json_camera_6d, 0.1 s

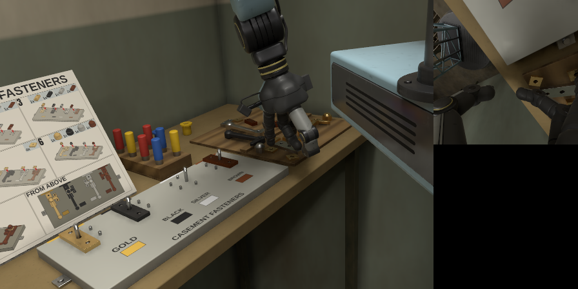R 187 14 902, 37 89 26, -20 -19 96, 36, tips 0 -31 158, 30 123 158, 0 28 160, -30 125 157. Base. Camera 401, -11 -93 -35
{"arm": {"position": [0.187, 0.014, 0.902], "rotation": [-0.906, 0.411, -0.103, -0.198, -0.194, 0.961], "gripper": 0.036, "thumb": [0.000, -0.031, 0.158], "index": [0.030, 0.123, 0.158], "middle": [0.000, 0.028, 0.160], "ring": [-0.030, 0.125, 0.157]}, "base": [0.000, 0.000, 0.000]}

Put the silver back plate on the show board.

{"arm": {"position": [0.196, -0.001, 0.899], "rotation": [-0.905, 0.412, -0.103, -0.196, -0.191, 0.962], "gripper": 0.036, "thumb": [0.000, -0.031, 0.158], "index": [0.030, 0.124, 0.157], "middle": [0.000, 0.029, 0.160], "ring": [-0.030, 0.125, 0.157]}, "base": [0.000, 0.000, 0.000]}
